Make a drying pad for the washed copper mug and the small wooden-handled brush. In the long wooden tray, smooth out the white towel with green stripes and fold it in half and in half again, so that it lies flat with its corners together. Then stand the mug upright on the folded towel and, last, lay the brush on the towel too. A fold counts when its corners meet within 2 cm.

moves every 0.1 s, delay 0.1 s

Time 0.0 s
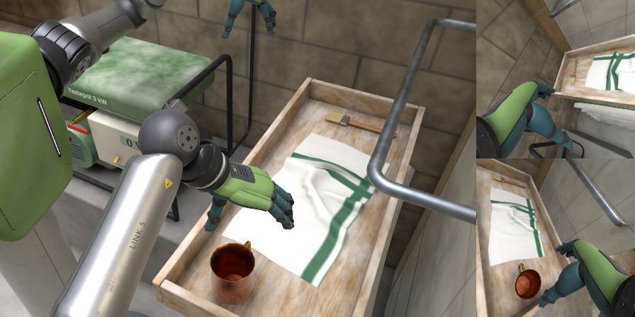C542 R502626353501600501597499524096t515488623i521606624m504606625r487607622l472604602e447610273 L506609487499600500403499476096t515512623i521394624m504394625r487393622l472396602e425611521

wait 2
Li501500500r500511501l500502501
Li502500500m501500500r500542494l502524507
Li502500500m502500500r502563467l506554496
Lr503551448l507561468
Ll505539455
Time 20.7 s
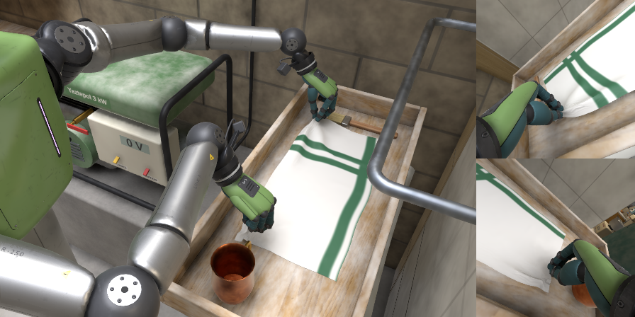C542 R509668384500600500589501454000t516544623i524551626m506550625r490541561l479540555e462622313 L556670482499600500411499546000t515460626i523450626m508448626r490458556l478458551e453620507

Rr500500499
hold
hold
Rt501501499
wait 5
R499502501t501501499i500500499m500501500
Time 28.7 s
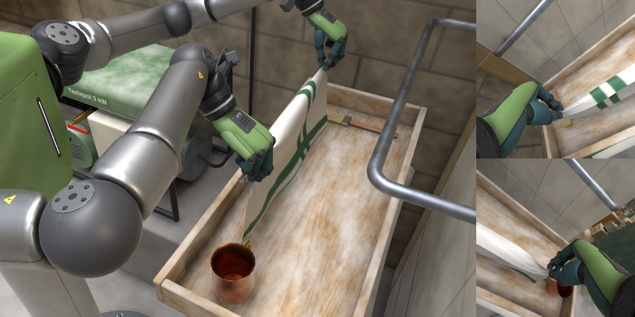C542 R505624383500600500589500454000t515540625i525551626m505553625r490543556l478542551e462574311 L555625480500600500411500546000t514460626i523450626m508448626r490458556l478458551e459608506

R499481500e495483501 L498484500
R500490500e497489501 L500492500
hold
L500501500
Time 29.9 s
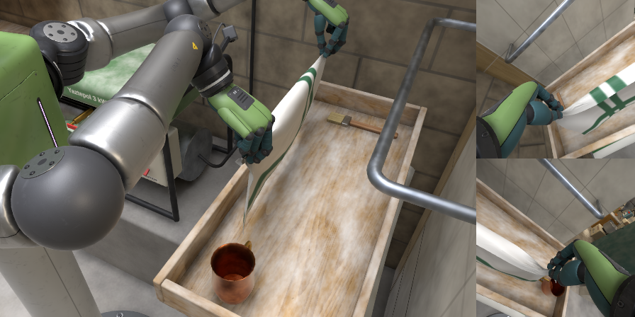C542 R504617383500600500589500454000t515540625i525551626m505553625r490543556l478542551e460570311 L554619480500600500411500546000t514460626i523450626m508448626r490458556l478458551e460607506

hold
hold
hold
hold
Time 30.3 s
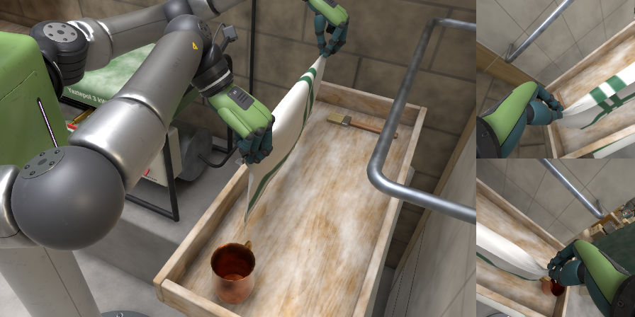C542 R504617383500600500589500454000t515540625i525551626m505553625r490543556l478542551e460570311 L554619480500600500411500546000t514460626i523450626m508448626r490458556l478458551e460607506

hold
hold
hold
hold
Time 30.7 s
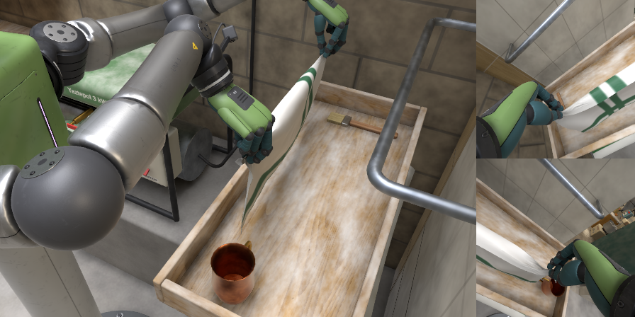C542 R504617383500600500589500454000t515540625i525551626m505553625r490543556l478542551e460570311 L554619480500600500411500546000t514460626i523450626m508448626r490458556l478458551e460607506

hold
R503511498 L503510498
R508522495 L508522496
R515531492 L516532492
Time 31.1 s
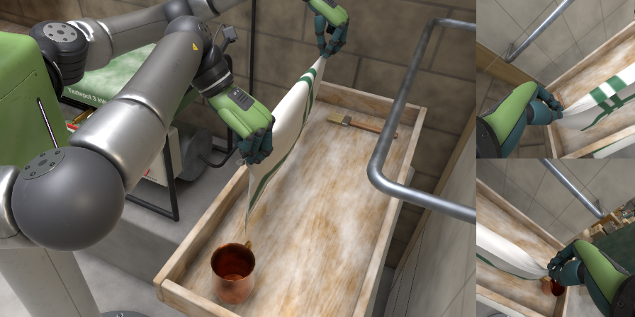C542 R505620383500600500589500454000t515540625i525551626m505553625r490543556l478542551e461572310 L555622480500600500411500546000t514460626i523450626m508448626r490458556l478458551e460609505

R521535488 L521537489
R527536485e504519494 L527536486
R531534484e503518495 L531534484
R531531484e503518496 L532531483
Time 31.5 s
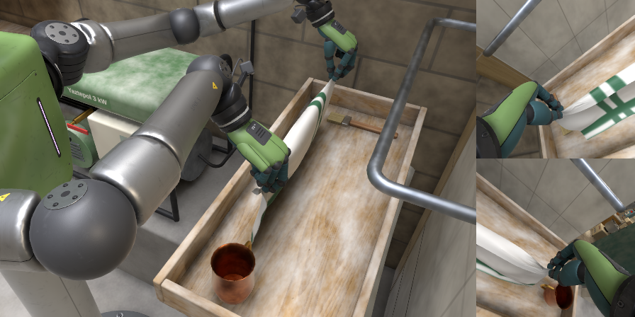C542 R514633378499600500589501454000t515540625i525551626m505553625r490543556l478542551e462579309 L564635476500600500411500546000t514460626i523450626m508448626r490458556l478458551e465613501

R530531483e503519497 L531531484
R529529484e502518499 L529529485
R526525486 L526526486
R520520489 L521521489
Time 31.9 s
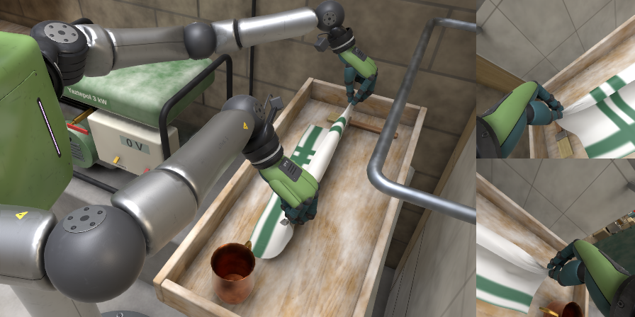C542 R528648371499600500589501454000t515540625i525551626m505553625r490543556l478542551e464588308 L578650468500600500411500546000t514460626i523450626m508448626r490458556l478458551e477618486

R514515492 L515514492
R507507496 L507507497500499500500
R502502499 L502502499
hold
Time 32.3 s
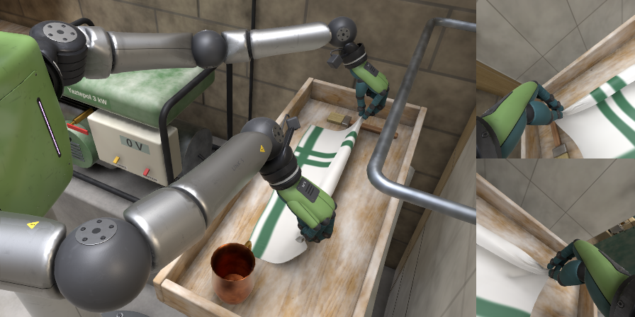C542 R533653368499600500589501454000t515540625i525551626m505553625r490543556l478542551e464591308 L584655465500600500411500546000t515460626i523450626m508448626r490458556l478458551e480618481

L500500500
hold
hold
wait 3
R495503503497500501500 L492503504
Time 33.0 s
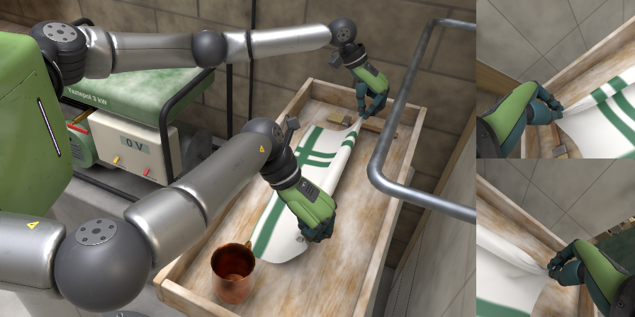C542 R533653368500600500589500454000t515540625i525551626m505553625r490543556l478542551e464591308 L584655465500600500411500546000t515460626i523450626m508448626r490458556l478458551e480618481

R489507505494500502500 L484506508
R482511509491500503500 L476509513
R479514510489500504500e504513517 L472511514e473506532
R477517511490500504500e503525514 L469513515
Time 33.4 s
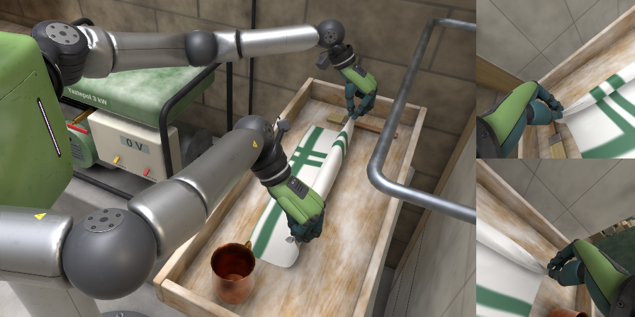C542 R526657371496599488589498454000t515540625i525551626m505553625r490543556l478542551e465594313 L574659470500600500411500546000t515460626i523450626m508448626r490458556l478458551e471621492

R477519512493500503500e502532510 L469515515500500501500
R479520510496500501500e500534506 L472518514
R481522510e498536504 L475523513
R487523507e497529503 L482526510
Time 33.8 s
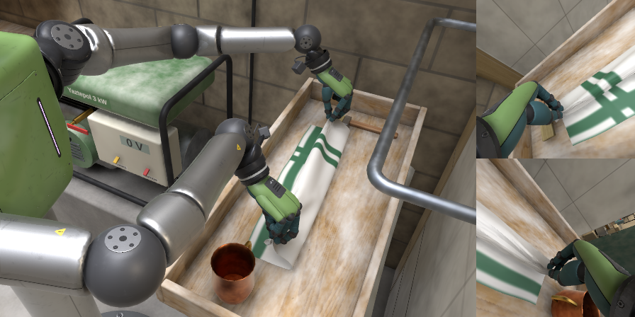C542 R517666375493598481589497454000t515540625i525551626m505552625r490543556l478542551e465608316 L562667476499600501411499546000t514460626i523450626m508448626r490458556l478458551e459622503

R493523503e497523502 L489525506
R499519500e497520501 L497522502
R502514499e497516501 L502516499
R502510498 L502511499
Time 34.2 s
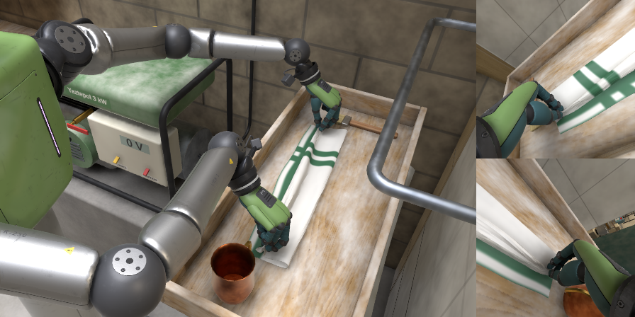C542 R516674376493598481589497454000t515540625i525551626m505552625r490543556l478542551e464617317 L559676477499600500411499546000t514460626i523450626m508448626r490458556l478458551e456624504

R501508499 L501508500
L500505500
R500502500
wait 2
R499502500t501517494i497494498m500495497r499500501l500500501 L499503501t502481493i498508497m497508495l500500501
R497502501t500502498i499506500m501506499r499500503l500500503 L497503501t501496497i501496500m499497498r500502502l500500503
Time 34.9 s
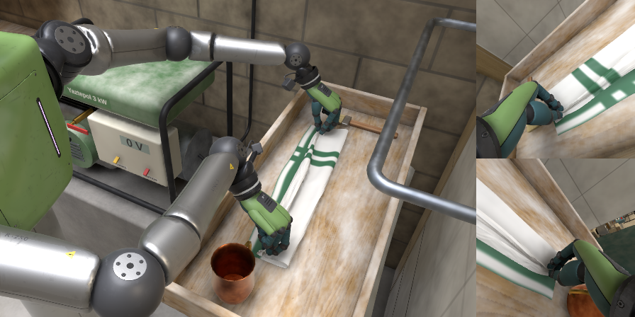C542 R516676376493598481589497454000t515540625i525551626m505552625r490543556l478542551e464618317 L559678477499600500411499546000t514460626i523450626m508448626r490458556l478458551e457625503

R495502502t500485500i500518501m501517500r500498508l501498506 L495503502t501512499i501483501m499484500r500502507l501502506
R494502503t500478500i501523499m501521500r500499506l501498505 L493502503t501519499i500480500m500481499r500501506l501502507
R494501503t500478500i499523499m500518500r500499503l500499503 L493501504t501522500i500481500m499483500r500500504
R494501503t500489500i499518498m500509500r500500502l500500502 L494502503t500517499i499483499m499489500r500500502l501501503
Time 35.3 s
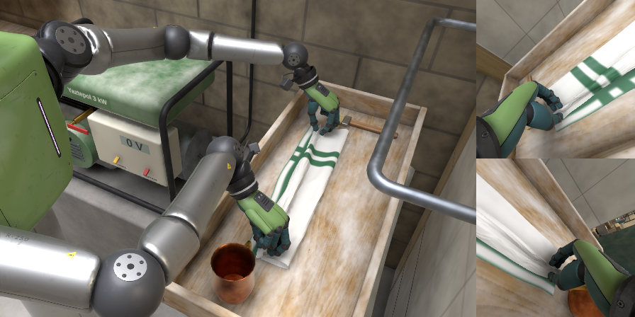C542 R514676377493598481589497454029t515525625i524568626m507571625r490541563l479540556e463619317 L557678478499600500411499546023t515472624i524435626m507433625r490459562l479460557e454624505

R493500503t500494500i499508499m500502500r500500502 L495502503t500512499i499488498m500497500r500500502l500500501
R493500504t500496500i500499500l500500502 L496501503i499491498r500500502l500500501
R496500503i501496501r500500502 L500500502t500498500i500497499r500500502
R497500502i500496501r500499501 L504499502t500494501i501504501m500502500
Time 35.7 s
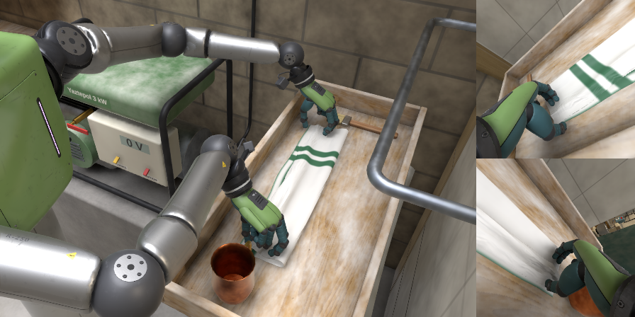C542 R511676378493598481589497454044t515517624i523578625m506575625r490541565l478540558e463619318 L555678479499600500411499546047t515486623i523421624m506426625r490459565l478461559e453623506

R500499499497500501500t501501500i500501501r500499501l501499501 L508499509i501506502
R502498497494501501500t501507500i500499500m500498500r500499500l501499500 L510499516i501506502
R501499495490501502500t501511499i500497500m500496499r500500497l501500498 L509499517t500498500
R498499493488500504500t500510499m500495499 L508497514t500495500i500501500m500503500
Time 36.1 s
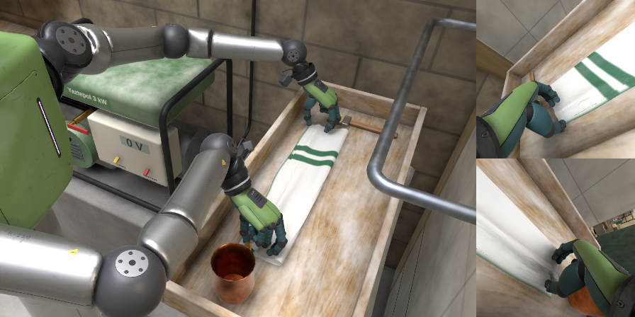C542 R511676377492597476589496454040t516520624i524577625m506574625r490540566l479539559e464618321 L559678484499600500411499546037t515480624i524427626m506428625r490460566l478461560e456624504

R497500494487500504500r500500497l501500497 L504490508t501489498i499504499m500506499r500500497l501500498
R497499495488501504500t500502500i500498500r500500497l500500498e499505514 L501484501500498500500t500501500i500500499m500499500r500500501l501500500
R498493498493501502500t500499501l500500498e499504508 L500483496500486500500r500500501
R500485501499500500500m500499501r500501498l500501498 L501487493500474501500t499506501m500496501
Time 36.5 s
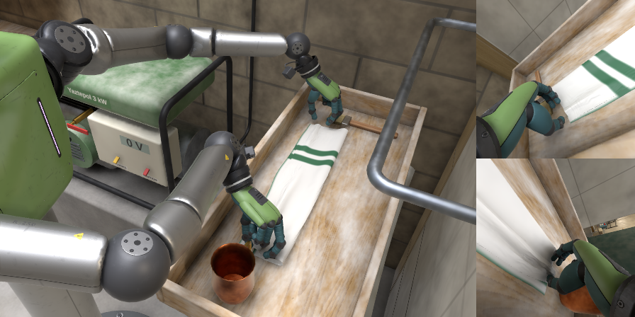C542 R510675374486590459589493454029t516528623i523573625m506570624r490540562l479540556e464619326 L560673486499600500409499542030t516475624i524429625m506430625r490460565l479461559e456622505

R504470506507499497500t499493501i500501500m500504501r500500505l500499504e503483491 L502489492500468501500
R506458509516499496500t500492500i500503500m500506501e503478481 L502490492500466501500
R504447505522497496500t500493500e502468465 L502493493500466501500i500500501
R499441497525494496500e498462452 L502497494500466501500
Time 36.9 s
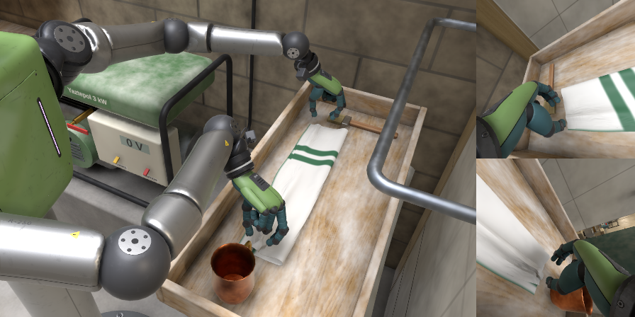C542 R511661377491596473589496455039t515521624i524574625m506574625r490540565l478539559e465609318 L561668483498600500400498496036t515479624i524428625m506428625r490460566l479461560e456621505

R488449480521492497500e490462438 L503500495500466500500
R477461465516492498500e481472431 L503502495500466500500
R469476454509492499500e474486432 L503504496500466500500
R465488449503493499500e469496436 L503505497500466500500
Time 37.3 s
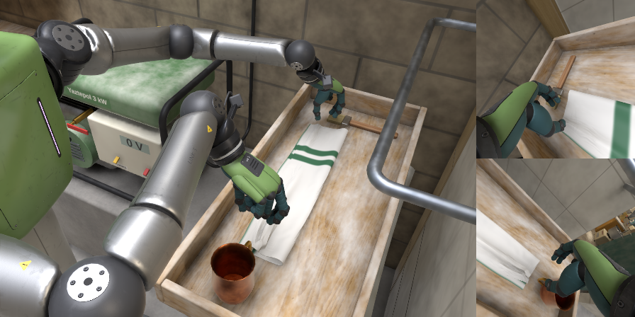C542 R505641368497600500594503465042t515519624i524575625m506576625r490540566l478539559e458597290 L562668481498600499415498448036t515479625i524428626m506428625r490460566l479461560e463624499

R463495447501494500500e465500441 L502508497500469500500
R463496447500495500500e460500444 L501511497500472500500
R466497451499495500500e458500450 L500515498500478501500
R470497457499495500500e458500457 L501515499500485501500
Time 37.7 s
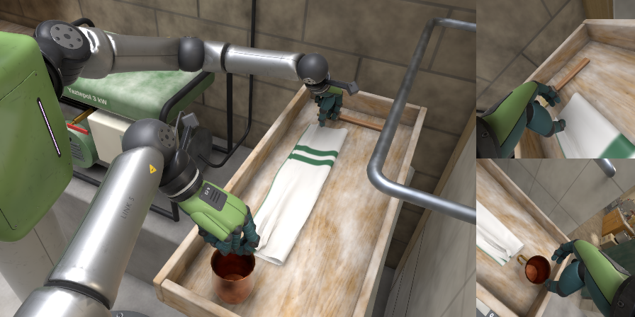C542 R490638345499600501596501474042t515519624i524575625m506576625r490540566l478539559e442597266 L563672480499600498445498416036t515479625i524428626m506428625r490460566l479461560e470629490

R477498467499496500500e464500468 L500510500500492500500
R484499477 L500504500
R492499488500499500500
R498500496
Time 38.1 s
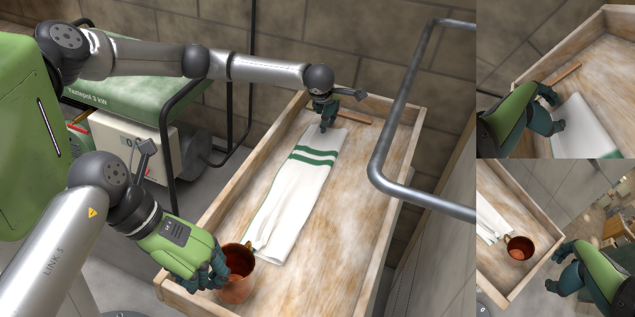C542 R482637333500600500598500478042t515519624i524575625m506576625r490540566l478539559e431597257 L563676480499600498454498411036t515479625i524428626m506428625r490460566l479461560e471630488

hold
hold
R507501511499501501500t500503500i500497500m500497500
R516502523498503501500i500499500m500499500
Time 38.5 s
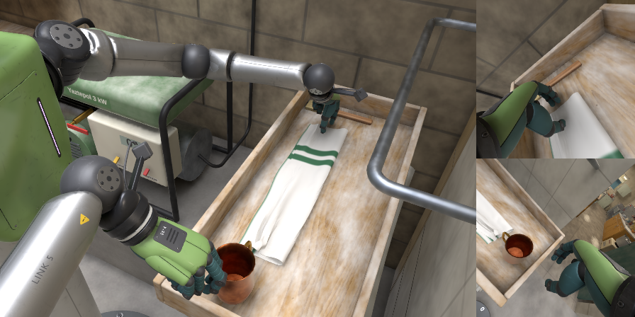C542 R481637332500600500598500478042t515519624i524575625m506576625r490540566l478539559e432597257 L563676480499600498454498411036t515479625i524428626m506428625r490460566l479461560e471630488

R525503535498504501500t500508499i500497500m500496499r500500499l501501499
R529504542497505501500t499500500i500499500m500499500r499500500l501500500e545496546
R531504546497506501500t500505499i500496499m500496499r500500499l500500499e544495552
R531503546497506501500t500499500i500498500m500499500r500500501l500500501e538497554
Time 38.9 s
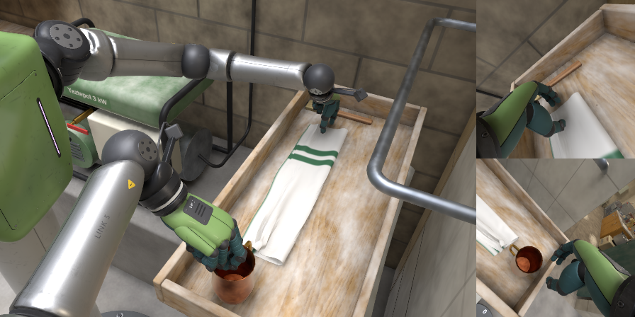C542 R490638346498600497596501473034t515524624i523573625m506572625r490540566l479539559e446596270 L563676480499600498454498411036t515479625i524428626m506428625r490460566l479461560e471630488

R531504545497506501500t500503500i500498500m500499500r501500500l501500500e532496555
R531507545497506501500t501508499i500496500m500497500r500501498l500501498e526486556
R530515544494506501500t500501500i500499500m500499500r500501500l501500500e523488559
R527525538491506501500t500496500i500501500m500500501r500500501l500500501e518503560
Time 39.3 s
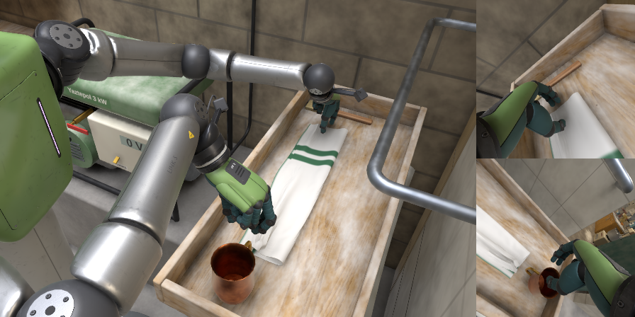C542 R505641368494600492593502463026t516528623i523569625m506570625r490541565l479540558e462592301 L563676480499600498454498411036t515479625i524428626m506428625r490460566l479461560e471630488

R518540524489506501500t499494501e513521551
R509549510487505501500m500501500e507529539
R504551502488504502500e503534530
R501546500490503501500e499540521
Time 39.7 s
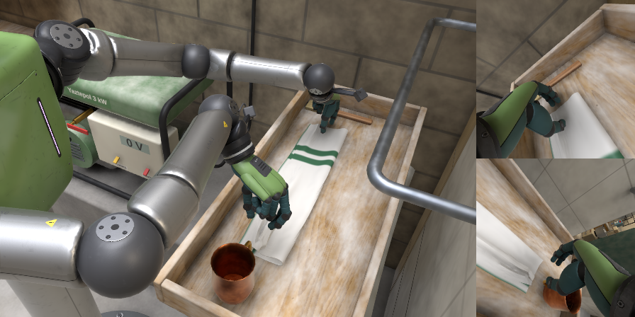C542 R512658376490596475590498456032t515523624i524570625m506571625r490540566l479539560e466603320 L563676480499600498454498411036t515479625i524428626m506428625r490460566l479461560e471630488

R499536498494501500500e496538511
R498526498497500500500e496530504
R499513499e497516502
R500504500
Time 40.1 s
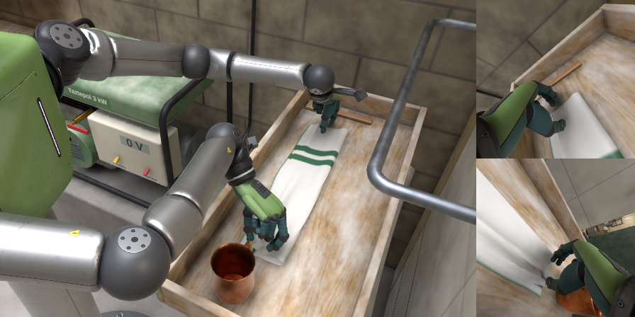C542 R511672376488594468589495454033t515523624i524570625m506571625r490540566l479539560e465616323 L563676480499600498454498411036t515479625i524428626m506428625r490460566l479461560e471630488

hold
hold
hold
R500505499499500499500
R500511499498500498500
